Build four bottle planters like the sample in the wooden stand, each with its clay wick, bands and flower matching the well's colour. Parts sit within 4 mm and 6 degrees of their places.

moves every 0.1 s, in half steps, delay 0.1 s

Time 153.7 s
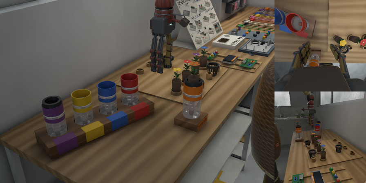C528 R525607509499600499554501584076e588459479

R599506554
R597512555
R593524554
R586540552
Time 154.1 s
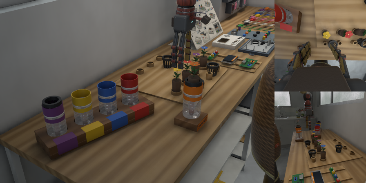C528 R547610522499600499554501584076e599457485

R568558541
R551572530
R527564516
R512544505
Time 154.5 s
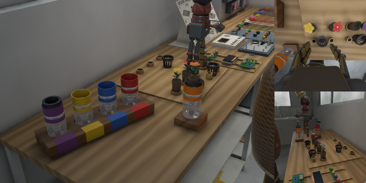C528 R559621529499600499554501584076e598461493

R503520500
R504504499
hold
hold
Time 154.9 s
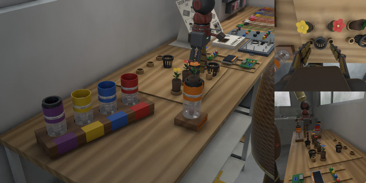C528 R561627530500600500554500584076e596465496

hold
hold
R501498499
R499498499
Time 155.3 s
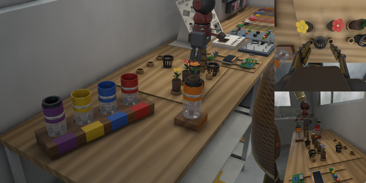C528 R561627530500600500554500584076e595465496

hold
R501498499
hold
hold
R503512500
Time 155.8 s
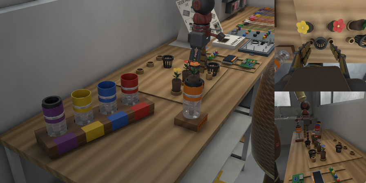C528 R560627529500600500554500584076e595465496

R503528503
R503536503
R501530504
R504518499
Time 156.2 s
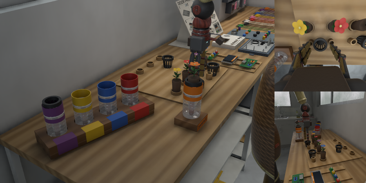C528 R560633530500600499554500584076e592469499

hold
hold
R501496499501500501474
hold
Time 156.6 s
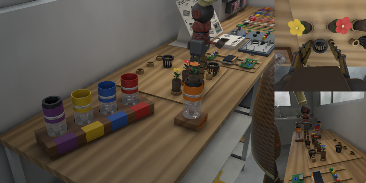C528 R560635530500600500554500584076e591470500

hold
hold
hold
hold
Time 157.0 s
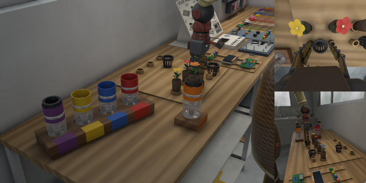C528 R560635530500600500554500584067e591470500

hold
hold
hold
hold
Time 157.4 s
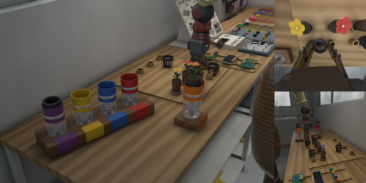C528 R560635530500600500554500584056e591470500

R503494500
R503480500
R503460500
R500432497
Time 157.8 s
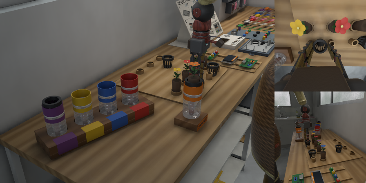C528 R560633530500600500554500584055e592469499

R496410496
R484396491
R471398483
R452408470
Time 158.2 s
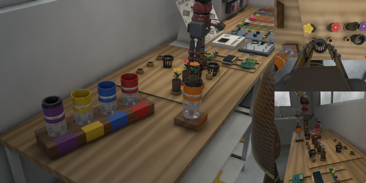C528 R557612528499600501554500584055e602456487

R434422462
R420440456
R414458451
R408472448
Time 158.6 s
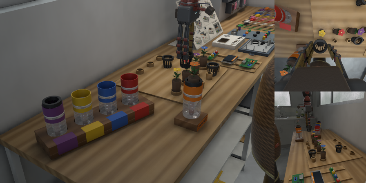C528 R544600521500600501554499584055e602453481

R408482445
R407486444
R407486444499500501500
R405486445
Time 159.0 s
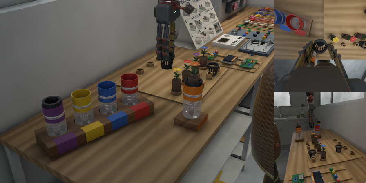C528 R522597508501600501554499584055e591455476

R405486445
R405488445
R405486445
R407486446
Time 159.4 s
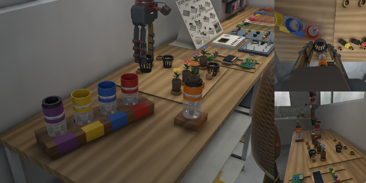C528 R501594497501600501554499584055e580460472

R408486445
R408486445
R408486445
R408486445
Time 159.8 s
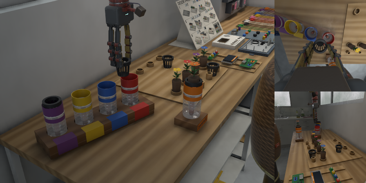C528 R481592486501600501554499584055e568466468

R408488445
R408492448
R411500448
R421514453
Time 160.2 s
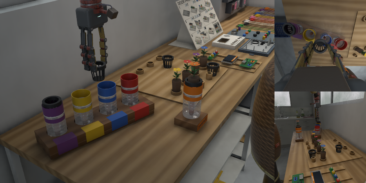C528 R461591475501600501554499584055e556476463

R436526461
R463534477
R486538491
R501532499
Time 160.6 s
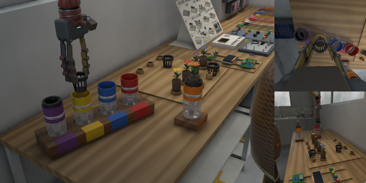C528 R451598469501600501554499584055e548485461

R506526500
R506514500
Re481514503
hold
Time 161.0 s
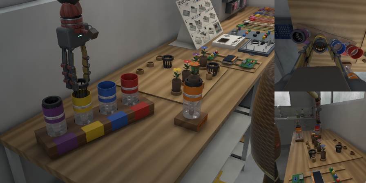C528 R451603469500600500554500584055e547487461

hold
R503508500
R503520500
R506526500
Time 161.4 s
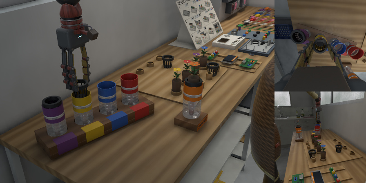C528 R451605469500600500554500584055e546488461

R503522500
R504518499
R503512500500500500515
R503504500
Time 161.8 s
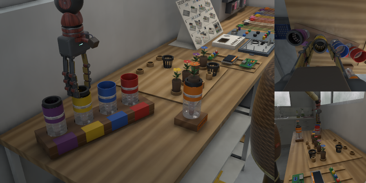C528 R451610469500600500554500584055e545491461

hold
hold
hold
hold
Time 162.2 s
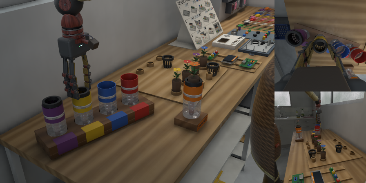C528 R451610470500600500554500584060e544491461

hold
hold
R504492499
R504478499
R505462503
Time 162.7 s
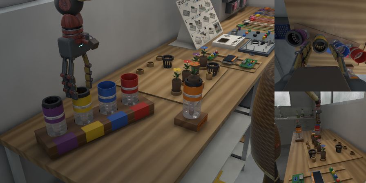C528 R451610470500600500554500584070e544491461

R514454519
R530458540499500501506
R547472565
R557484586500500500500
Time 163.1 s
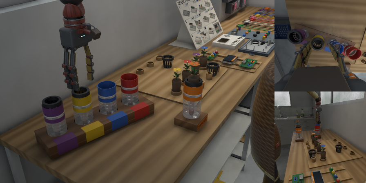C528 R455602475499600500554500584070e550483465

R562498594
R562504594
R563508592
R565510592
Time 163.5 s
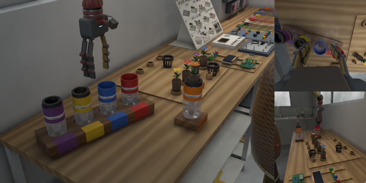C528 R466602492499600500554501584076e555479472

R564510593
R564510593
R564510593
R564510593
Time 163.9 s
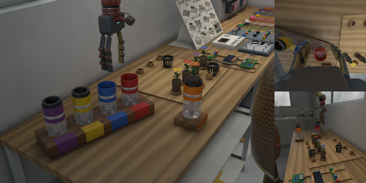C528 R479605512500600499554501584076e561476482

R564510593
R564512593
R562510594
R562510594
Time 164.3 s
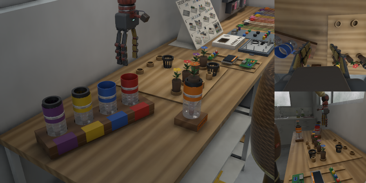C528 R493609534500600499554501584076e568476494

R564510593
R563510592
R563510592
R564510593
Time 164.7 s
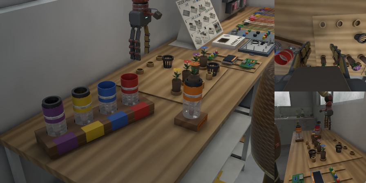C528 R504611551500600499554501584076e572477502

R564510593
R564510593
R564510593
R564512593
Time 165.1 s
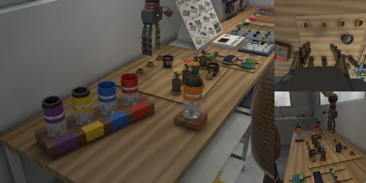C528 R517614571500600499554501584076e578480513

R561516593
R560522589
R556532581
R550538571
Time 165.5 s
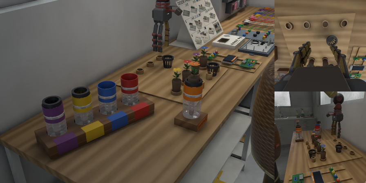C528 R530618590500600499554501584076e583486524

R533540546
R517534522
R507518505
hold
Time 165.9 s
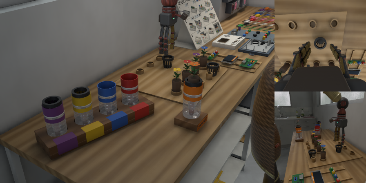C528 R537627601500600499554501584076e585493531

hold
hold
R501514499
R500528497
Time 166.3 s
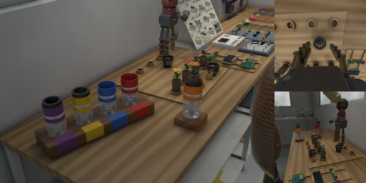C528 R537627601500600500554500584076e585494532

R502536496
R503530497
R503516497
hold
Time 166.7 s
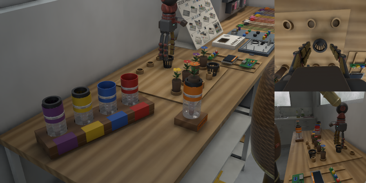C528 R537634601500600500554500584076e583498533

hold
R503496497500500500473
hold
hold
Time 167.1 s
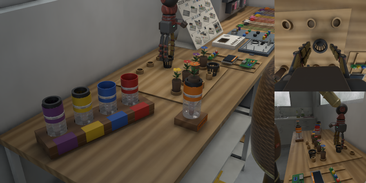C528 R537635600500600500554500584076e583498533

hold
hold
hold
hold
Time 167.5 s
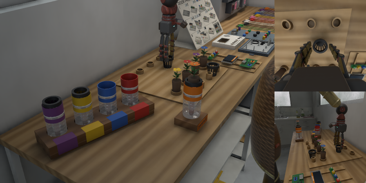C528 R537635600500600500554500584066e583498533

hold
R503498500
hold
R503494500
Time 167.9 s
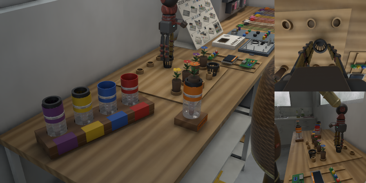C528 R537635601500600500554500584055e583498533

R503478497
R499458493
R489432475
R479418455
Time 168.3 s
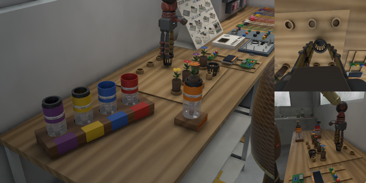C528 R536628599500600500554500584055e584493530

R464420433
R455436417500500500500
R449452406
R446462403
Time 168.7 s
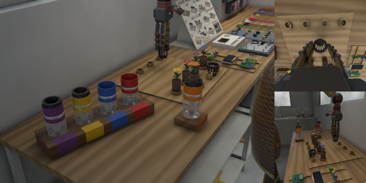C528 R528615585500600501554499584055e583483521

R448466402
R448468402
R448468402
R448470399
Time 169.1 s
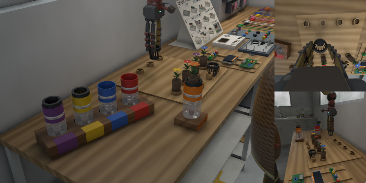C528 R517609565500600501554499584055e579476509

R448468399
R446468401
R448468402
R448468402
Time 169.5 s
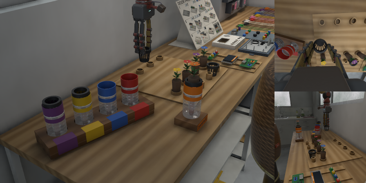C528 R503602541500600501554499584055e575470494

R448468402
R448468402
R449468401
R449468401
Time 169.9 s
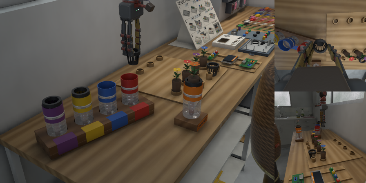C528 R492596521500600501554499584055e572468484

R448468402
R446470401
R446476401
R449486401
